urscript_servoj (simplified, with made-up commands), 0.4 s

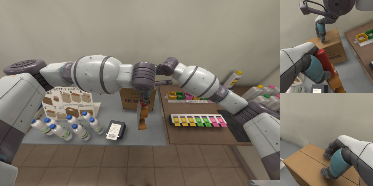R joints 67 42 -58 107 54 -56 58, 714 -17 1085, -2 50 -87, 98 18 7, 40, tips 21 28 154, 34 89 154, 9 89 154. L joints 93 31 -86 132 55 -103 108, 490 -27 1105, -10 -6 -99, -98 -19 11, 16, tips 22 -42 152, 33 -79 155, 9 -78 154. Torso joints 550. Base. Head 0 46. Camera 131 -1 1532, 70 0 -72, 0 -100 0
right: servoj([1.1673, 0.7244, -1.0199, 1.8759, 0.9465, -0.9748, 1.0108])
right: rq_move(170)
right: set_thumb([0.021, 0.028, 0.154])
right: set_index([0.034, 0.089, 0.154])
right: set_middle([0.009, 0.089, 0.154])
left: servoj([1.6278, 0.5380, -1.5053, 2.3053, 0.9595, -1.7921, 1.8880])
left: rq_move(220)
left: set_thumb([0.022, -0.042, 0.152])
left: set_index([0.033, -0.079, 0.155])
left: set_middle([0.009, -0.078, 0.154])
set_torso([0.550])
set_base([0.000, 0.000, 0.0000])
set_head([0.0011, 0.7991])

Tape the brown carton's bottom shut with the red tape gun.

right: servoj([1.1622, 0.7169, -1.0267, 1.8632, 0.9473, -0.9747, 1.0100])
right: rq_move(168)
right: set_thumb([0.021, 0.029, 0.153])
right: set_middle([0.008, 0.090, 0.156])
left: servoj([1.7409, 0.5725, -1.4740, 2.1487, 1.1980, -1.7676, 1.4914])
left: rq_move(252)
left: set_thumb([0.028, -0.070, 0.141])
left: set_index([0.031, -0.062, 0.149])
left: set_middle([0.008, -0.067, 0.150])
set_torso([0.549])
set_head([0.0038, 0.8004])
